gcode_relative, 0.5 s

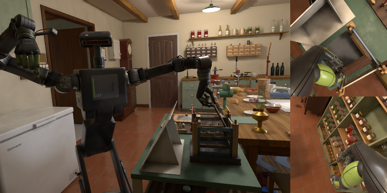R 375 -357 487, 0 0 -100, 100 0 0, 22, tips 15 21 124, 15 72 125, 6 43 74, -10 40 66, -21 39 60. L 515 438 286, 43 50 -75, 54 52 66, 2, tips 15 -37 124, 24 -53 126, 6 -54 125, -10 -43 56, -22 -42 51. Base. Camera 1206 -386 514, -85 50 -17, 52 86 -4

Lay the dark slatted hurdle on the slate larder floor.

T1 G91 G1 X0.0 Y0.0 Z0.0 A0.0 B0.0 C0.0 S21.5
T2 G91 G1 X1.5 Y-5.6 Z-19.0 A0.0 B0.0 C0.0 S0.0
